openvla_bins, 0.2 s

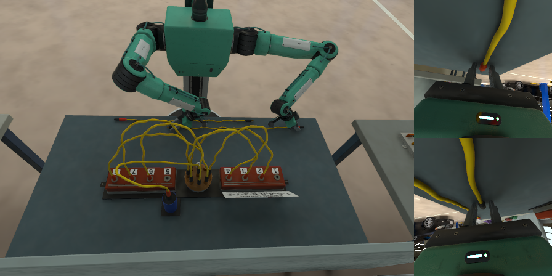R -180 -60 1168, -76 43 50, 7 81 -58, 28. L 498 -65 1230, 65 41 63, -5 -81 58, 29. Base. Camera 945, 7 -58 -81

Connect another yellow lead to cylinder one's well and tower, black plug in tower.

128 128 128 128 128 128 0 128 128 128 128 128 128 0 128 128 128
